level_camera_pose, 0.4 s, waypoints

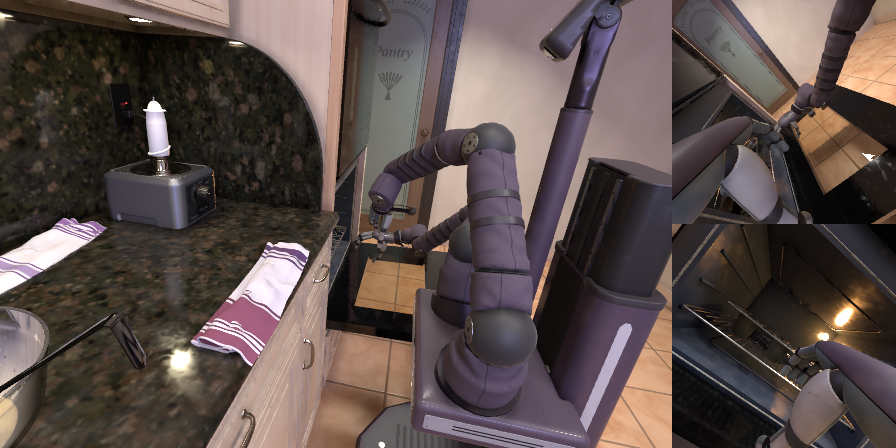R 185 730 1485, -56 82 12, -80 -58 17, 85, tips 15 -7 139, 21 92 140, 4 93 140, -13 92 136, -28 95 121. L 188 496 1134, -4 99 15, -22 14 -97, 84, tips 15 7 139, 24 -92 141, 6 -91 140, -9 -32 70, -23 -31 63. Camera 748, 3 37 93, 100 -7 0
R546683621444582512420442517085t500500500i500500500m500500500r500500500l500500500 L547624534496599515478514403084t500500500i500500500m500500500r500500500l500500500

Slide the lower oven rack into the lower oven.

R557673619444582512420443517084m500498500 Ll500499499
